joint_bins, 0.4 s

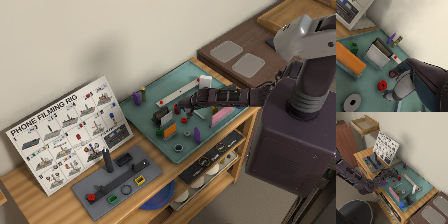R joints 8 36 -23 76 13 -43 44, 467 -335 56, 0 0 -100, 94 -34 0, 25, tips 12 13 104, 13 65 105, 5 36 62, -8 34 55, -18 33 50. Torso joints 833. Base. Camera 80 535 1184, 31 -57 -76, -88 -47 -1

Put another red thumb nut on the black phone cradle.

129 127 128 124 127 131 128 77 128 128 128 128 128 128 128 128 128 128 128 128 128 128 128 128 128 128 128
